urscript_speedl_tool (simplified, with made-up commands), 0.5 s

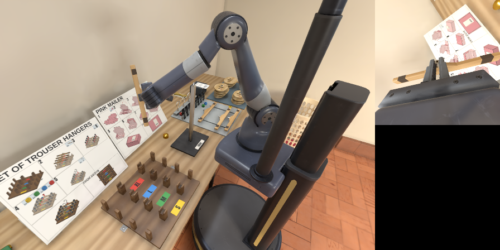R -182 441 806, -29 45 85, 21 89 -40, 11. Base. Camera 776, 2 60 80, 100 -4 0

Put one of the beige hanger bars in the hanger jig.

speedl(in_tool([-0.077, 0.147, -0.159, 0.27, -0.40, -1.15]), a=5)
rq_move(255)
set_base([0.000, 0.000, 0.000])
